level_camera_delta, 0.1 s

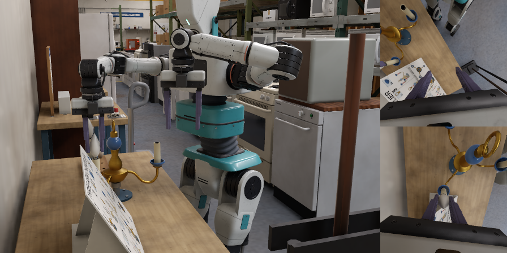R -313 361 1279, 0 100 0, 97 0 24, 34. L -22 268 1210, 0 100 0, 99 0 -10, 78. Base. Camera 597, 0 22 98, 100 0 0

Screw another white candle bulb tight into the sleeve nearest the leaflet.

R499501501500499500515 L500500500 B500500500
